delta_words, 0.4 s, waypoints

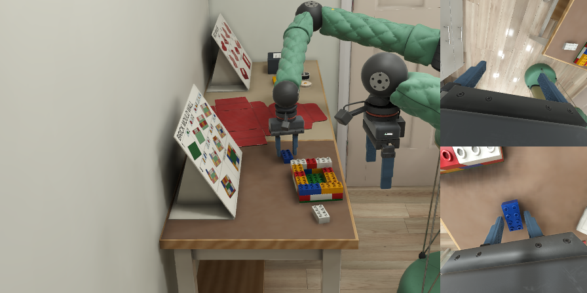R 173 866 1733, 0 100 0, -100 0 -10, 43. L 298 583 1063, 0 100 0, -1 0 100, 110. Camera 894, -3 43 90, 100 6 0

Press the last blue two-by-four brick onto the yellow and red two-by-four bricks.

R right 1 down 7 tipaway 0 L right 1 away 1 tipaway 0
